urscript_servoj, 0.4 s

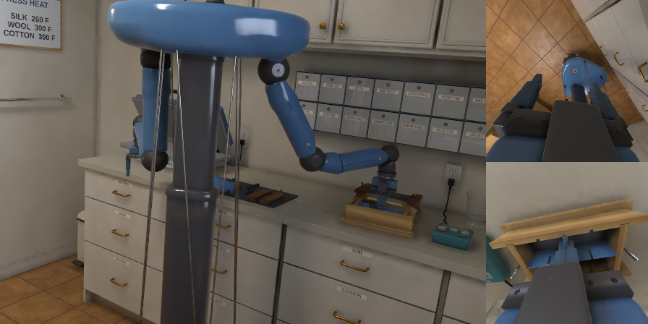R joints 69 24 78 0 -103 129, 260 -683 81, 0 0 -100, 30 95 0, 3. L joints 30 -14 127 0 -113 -15, 300 342 92, 0 0 -100, 26 -97 0, 94. Torso joints 824. Base. Camera -1530 -348 591, 97 13 -21, 15 -99 9
servoj([1.2034, 0.4264, 1.3591, -0.0013, -1.7905, 2.2436]) # right
rq_move(246) # right
servoj([0.5243, -0.2485, 2.2137, 0.0006, -1.9662, -0.2620]) # left
rq_move(0) # left
set_torso([0.824])
set_base([0.000, 0.000, 0.0000])

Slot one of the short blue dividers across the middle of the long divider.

servoj([1.2032, 0.4245, 1.3238, -0.0010, -1.7512, 2.2438]) # right
rq_move(255) # right
servoj([0.5227, -0.2487, 2.2140, 0.0001, -1.9663, -0.2605]) # left
set_base([0.000, 0.000, -0.0004])
